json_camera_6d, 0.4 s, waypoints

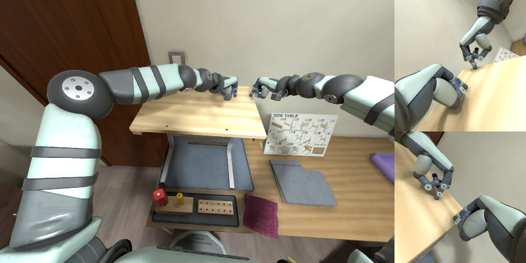R 231 -153 553, -33 37 87, -28 -92 29, 0, tips 18 37 67, 14 41 105, 5 37 62, -8 34 56. L 156 -152 552, 44 45 77, -58 80 -13, 0, tips 17 -37 68, 15 -41 105, 5 -37 62, -8 -34 55. Base. Head 6 48. Camera 822, 0 -67 -74
{"right": {"position": [0.231, -0.153, 0.553], "rotation": [-0.901, 0.146, -0.409, -0.279, -0.916, 0.288], "gripper": 0.000, "thumb": [0.018, 0.037, 0.067], "index": [0.014, 0.041, 0.105], "middle": [0.005, 0.037, 0.062], "ring": [-0.008, 0.034, 0.056]}, "left": {"position": [0.156, -0.152, 0.552], "rotation": [0.680, 0.393, -0.619, -0.584, 0.801, -0.133], "gripper": 0.000, "thumb": [0.017, -0.037, 0.068], "index": [0.015, -0.041, 0.105], "middle": [0.005, -0.037, 0.062], "ring": [-0.008, -0.034, 0.055]}, "base": [0.000, 0.000, 0.000], "head": [0.097, 0.835]}

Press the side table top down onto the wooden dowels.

{"right": {"position": [0.230, -0.137, 0.572], "rotation": [-0.902, 0.139, -0.410, -0.281, -0.908, 0.311], "gripper": 0.000, "thumb": [0.017, 0.037, 0.067], "index": [0.014, 0.039, 0.104], "middle": [0.005, 0.037, 0.062], "ring": [-0.009, 0.034, 0.056]}, "left": {"position": [0.156, -0.142, 0.565], "rotation": [0.681, 0.392, -0.619, -0.588, 0.796, -0.143], "gripper": 0.000, "thumb": [0.018, -0.037, 0.067], "index": [0.015, -0.039, 0.104], "middle": [0.005, -0.036, 0.062], "ring": [-0.008, -0.034, 0.056]}, "base": [0.000, 0.000, 0.000], "head": [0.097, 0.835]}
